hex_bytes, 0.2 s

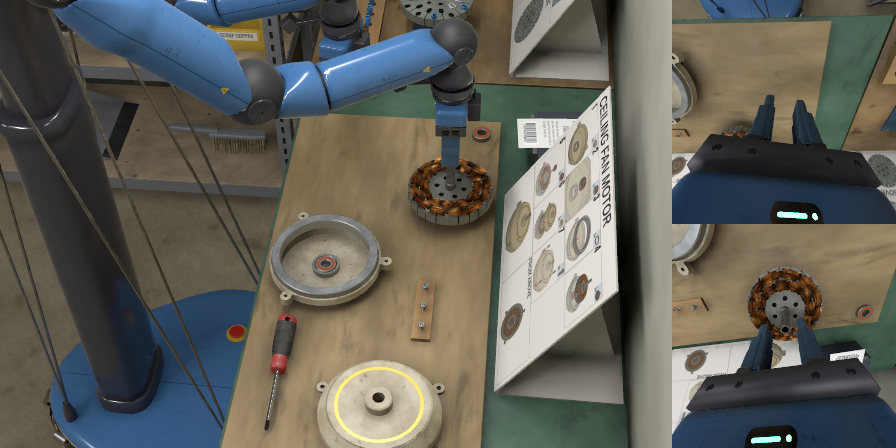R 117 1289 1356, 0 100 0, 10 0 100, 36. L -57 1277 1518, 0 100 0, 34 0 94, 28. Base. Camera 1436, -4 73 68, 100 6 0

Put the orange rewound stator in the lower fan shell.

7F381391B8008008009DF800800800800800800B3F800800800
